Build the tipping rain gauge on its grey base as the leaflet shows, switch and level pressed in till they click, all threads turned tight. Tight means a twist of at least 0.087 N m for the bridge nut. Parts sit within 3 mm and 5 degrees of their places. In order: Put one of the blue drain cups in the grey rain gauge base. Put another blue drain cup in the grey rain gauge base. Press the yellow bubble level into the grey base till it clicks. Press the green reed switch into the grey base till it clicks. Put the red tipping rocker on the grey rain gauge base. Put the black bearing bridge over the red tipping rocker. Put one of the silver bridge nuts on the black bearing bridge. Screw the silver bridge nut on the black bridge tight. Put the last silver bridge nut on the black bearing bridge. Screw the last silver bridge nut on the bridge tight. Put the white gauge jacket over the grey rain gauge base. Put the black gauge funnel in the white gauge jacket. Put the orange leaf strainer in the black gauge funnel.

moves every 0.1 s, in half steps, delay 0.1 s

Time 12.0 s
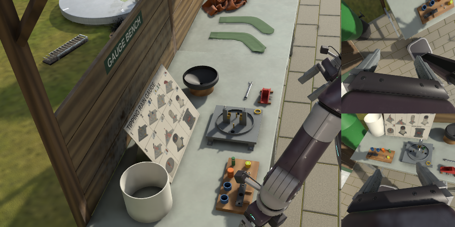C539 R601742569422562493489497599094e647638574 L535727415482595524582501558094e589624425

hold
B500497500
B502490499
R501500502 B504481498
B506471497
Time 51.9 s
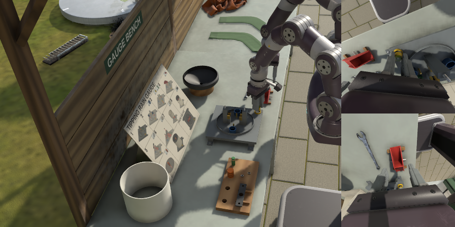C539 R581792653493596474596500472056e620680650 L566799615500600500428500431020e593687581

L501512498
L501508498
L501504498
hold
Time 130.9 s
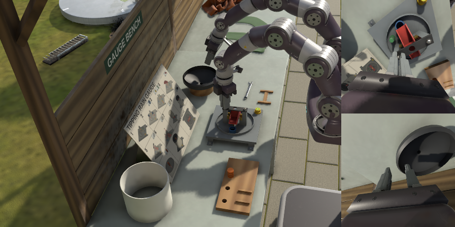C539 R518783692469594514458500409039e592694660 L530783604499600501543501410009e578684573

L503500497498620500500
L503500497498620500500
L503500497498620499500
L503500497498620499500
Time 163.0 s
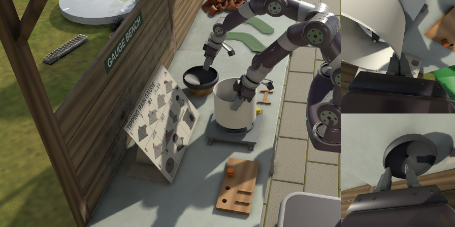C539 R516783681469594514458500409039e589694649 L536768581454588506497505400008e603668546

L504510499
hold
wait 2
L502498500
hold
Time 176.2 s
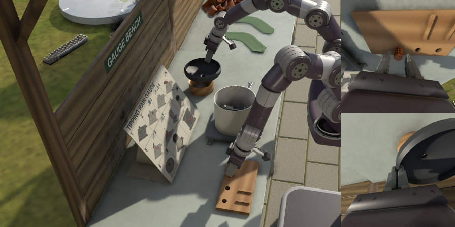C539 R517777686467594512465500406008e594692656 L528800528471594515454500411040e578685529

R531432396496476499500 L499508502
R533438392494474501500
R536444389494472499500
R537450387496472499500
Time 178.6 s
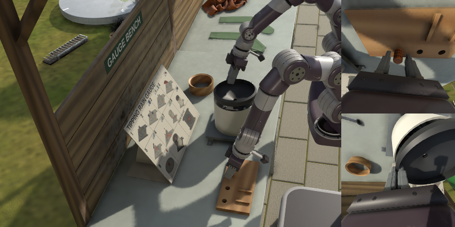C539 R537764620466594491512495401007e615673630 L527803528471594515454500411040e577688529

R502510500
R502508500
R504506501
R505504505
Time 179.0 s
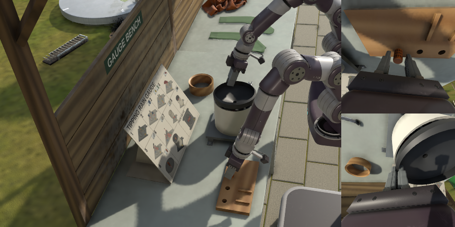C539 R537767620466593492511495401007e614674630 L527803528471594515454500411040e577688529

R504500507
R502500508
R501500504504500499500
R502502501508500500500
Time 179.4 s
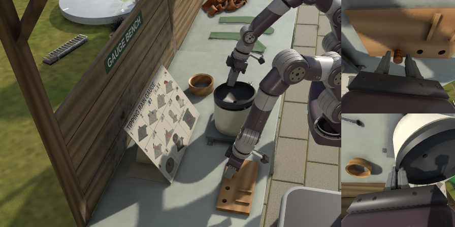C539 R537768621466594492511495401007e614674631 L527803528471594515454500411040e577688529

R502504500508500500500
R502504500506500501500
hold
hold
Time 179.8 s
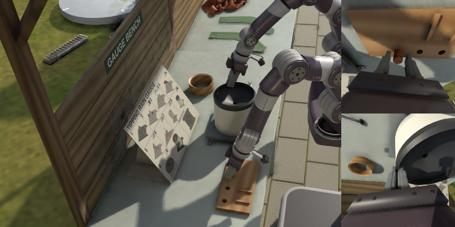C539 R537768621466594498511502401007e613675629 L527803528471594515454500411040e577688529

hold
R504502499500498500527 L502498501500500500475
hold
hold
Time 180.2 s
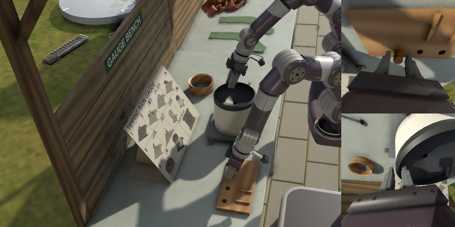C539 R537769620466594498512502401034e613675629 L527803528471594516454500411040e577688529

R502498501
hold
hold
hold
hold
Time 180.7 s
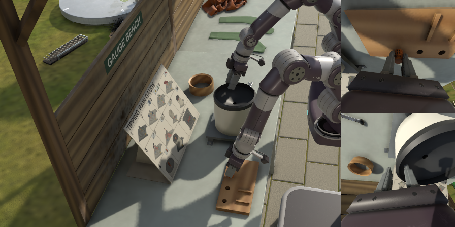C539 R537769620466594498512502401034e613675629 L527803528471594516454500411023e577688529

R504492501 L502490500
R509482502 L502478500
R515468503500502500500 L503458505498500500490
R520454506500504500500 L503436514498502500500
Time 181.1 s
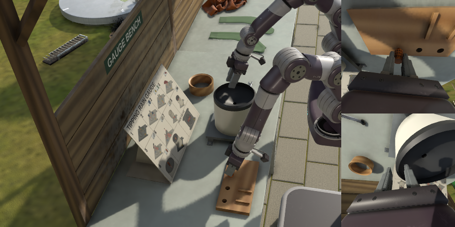C539 R538767621466594498512502401034e614674629 L527800528471594516454500411022e578686529

R521450528500510500500 L505418530
R521460563498518500500 L509408549502504500500
R517476591498526500500 L511406567502504500500
R510490606498532500500 L515410581502504500500
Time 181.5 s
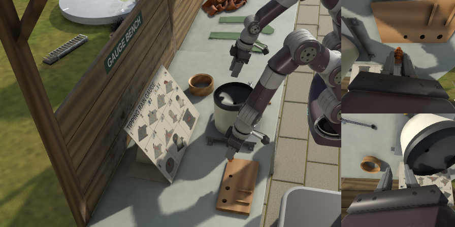C539 R542758629465594500502501400034e621670632 L528782536471594516452500412022e585674535

R506500607498532500500 L514418587500506500500
R506502599500528500500 L515424591500506500500
R507502583500520500500 L516430595502506500500
R505500567500514500500 L517434601504506499500
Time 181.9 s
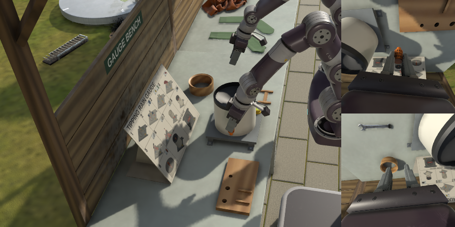C539 R543757651466594506481499402034e623670637 L531765555471594516449499414022e599665543

R505498550502510500500 L518440605502506500500
R503498532 L518448607502506500500
R502498518 L517462611501506498500
L518476613501506498500
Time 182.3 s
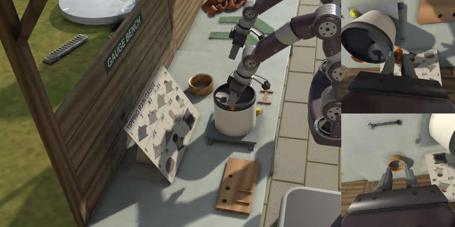C539 R544757660467594508475499403034e622670640 L535753577472595517446499416022e607663547

L518498607504506499500
L516524589
L512546563
L508556535502502500500
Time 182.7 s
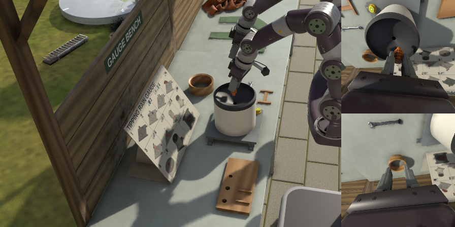C539 R544757661467594508475500403034e622670641 L538755598473595518444500417022e604664554

L506548515
L505532503
L504518499
hold
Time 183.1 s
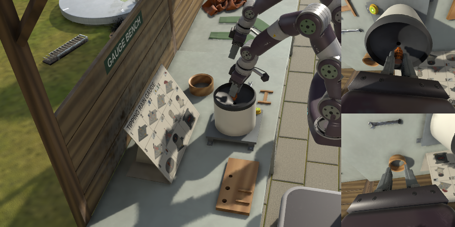C539 R544758661467594508475500403034e622670641 L539764601474595519443500418022e599667559

hold
hold
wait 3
L504508499
L506516501
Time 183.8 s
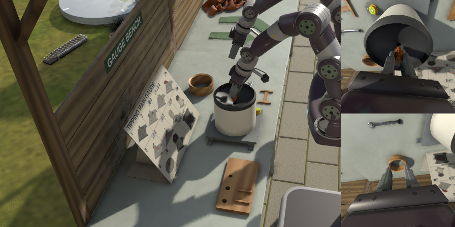C539 R544757661467594508475500403034e622670641 L539765601474595519443500418022e599667559

L504518501
L502516500
L502514500500500500500
L502514500
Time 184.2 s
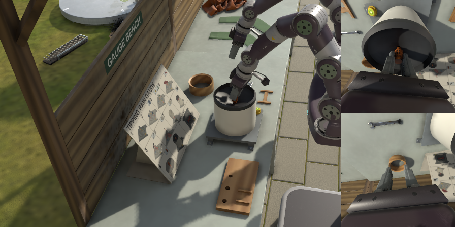C539 R544757661467594508475500403034e622670641 L539769601474595519443500418022e597668561

L504514499
L502512500
L502506500
hold
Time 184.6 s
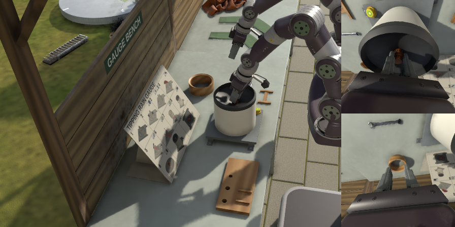C539 R544757661467594508475500403034e622670641 L540772601474595518443500418022e596669562

hold
L501498498
L501498498500500500514
hold
hold
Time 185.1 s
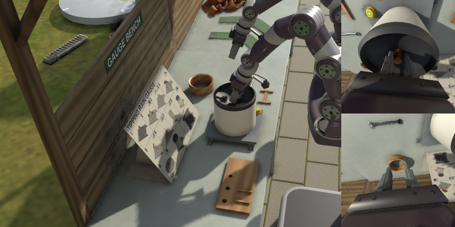C539 R544757661467594508475500403034e622670641 L540773601474595518443500418036e595669562

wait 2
L505488497
L509476494
L510462490500498500500
L508454480500494500500
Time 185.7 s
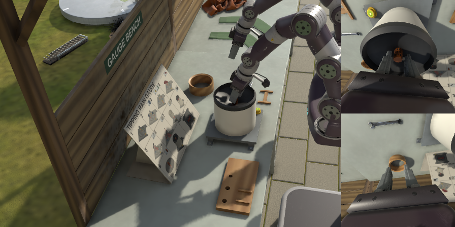C539 R544758661467594508475500403034e622670641 L540770601474595518443500418036e597668561

L498452455498486499500
L484454432498478499500
L472462414498470499500
L466470405498464499500
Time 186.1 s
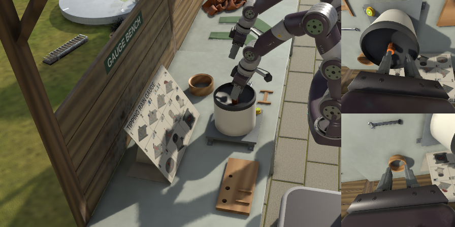C539 R544757661467594508475500403034e622670641 L539760592473595515451500413036e603665554

L469478411498468499500
L474486422498474499500
L479492435498480499500
L482496449498486500500
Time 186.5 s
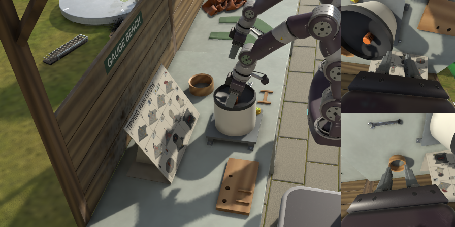C539 R544757661467594508475500403034e622670641 L533756573472596509472500404036e605663549

L490498463
L495500477
R504498499
hold
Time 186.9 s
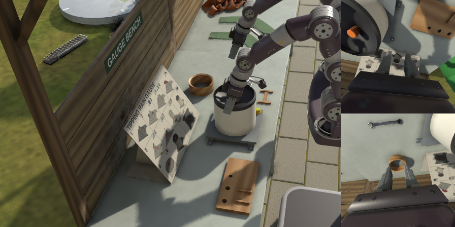C539 R544757661467594508475500403034e622670641 L530755565471596506478500402036e604664547

L502498500500500500500
hold
hold
hold
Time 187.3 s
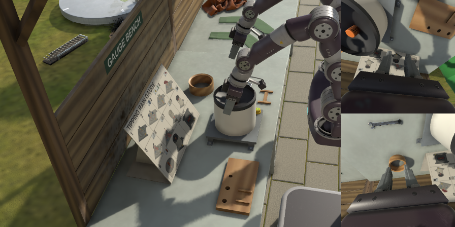C539 R544757661467594508475500403034e622670641 L529755565471596506478500402036e603664547

R502498500
hold
hold
hold
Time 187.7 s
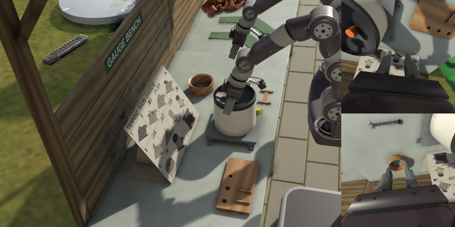C539 R544757661467594508475500403034e622670641 L529755565471596506478500402036e603664547

hold
hold
hold
hold
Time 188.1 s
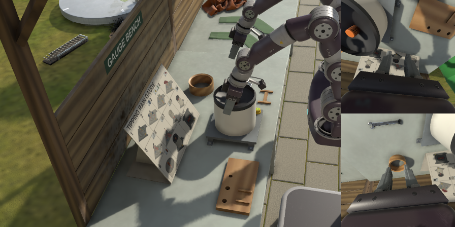C539 R544757661467594508475500403034e622670641 L529755565471596506478500402036e603664547

done
